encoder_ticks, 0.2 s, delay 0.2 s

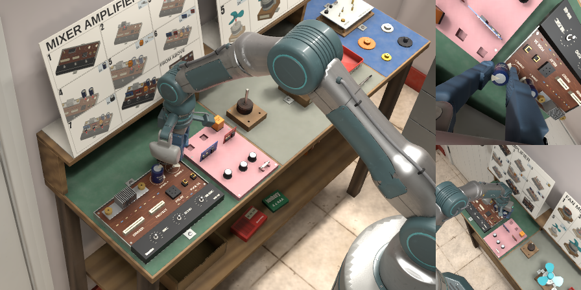R joints -3 53 86 0 41 -21, 656 29 45, -1 0 -100, -40 92 0, 28. Torso joints 249. Base. Camera -42 876 1429, 36 -52 -77, -76 -64 8
2017,2654,3022,2045,2518,1815,28,249,0,0,2048

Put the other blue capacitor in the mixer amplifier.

2000,2656,3019,2048,2516,2035,0,249,0,0,2048
